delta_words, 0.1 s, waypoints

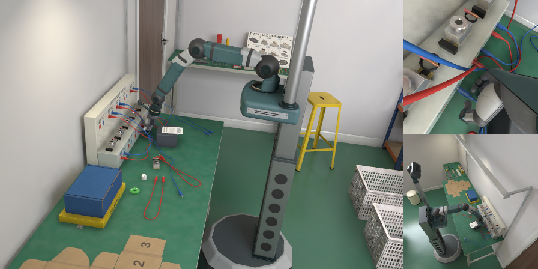R -242 996 1820, -34 78 -53, 11 59 80, 13, tips 17 27 106, 18 67 108, 6 43 74. Base. Camera 1824, 4 47 88, 100 -8 0

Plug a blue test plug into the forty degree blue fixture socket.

R right 2 near 2 tipaway 1 cw 2 tipleft 4 close 6t500502499i500497499m501500499 B500500500
